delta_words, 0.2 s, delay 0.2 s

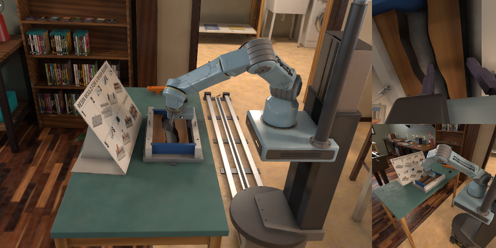R -18 700 1228, -3 94 35, 100 1 5, 59. Base. Camera 1555, 2 49 87, 100 -5 0

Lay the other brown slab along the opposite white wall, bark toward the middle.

R right 24 up 5 near 6 tipaway 0 close 46 B500500500
